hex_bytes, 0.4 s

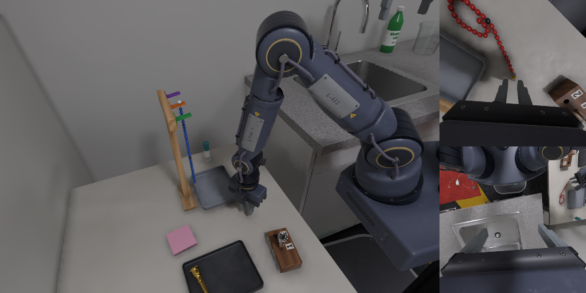R 474 179 734, 0 100 0, -97 0 -24, 110. L 44 683 500, 0 100 0, 76 0 -65, 20. Camera 717, -4 64 77, 100 7 0

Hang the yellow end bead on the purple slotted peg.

8008008008008008000008018008E77FA8038BDD24
